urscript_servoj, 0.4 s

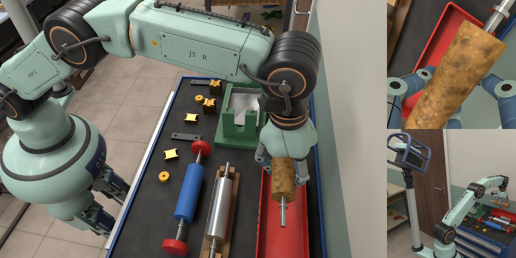R joints 18 49 47 3 75 -10, 655 -207 1092, 10 -1 -99, 98 -15 10, 38, tips 0 -28 151, 21 17 150, -21 17 150. Torso joints 318. Base. Camera 542 -523 1572, -13 67 -74, 99 6 -12
servoj([0.3173, 0.8519, 0.8158, 0.0463, 1.3015, -0.1698])
rq_move(186)
set_thumb([0.000, -0.028, 0.151])
set_index([0.021, 0.017, 0.150])
set_middle([-0.021, 0.017, 0.150])
set_torso([0.318])
set_base([0.000, 0.000, 0.0000])

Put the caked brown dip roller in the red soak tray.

servoj([0.3996, 0.9858, 0.7014, 0.0651, 1.2506, -0.2587])
rq_move(213)
set_thumb([0.000, -0.003, 0.142])
set_index([0.019, 0.004, 0.148])
set_middle([-0.020, 0.004, 0.148])
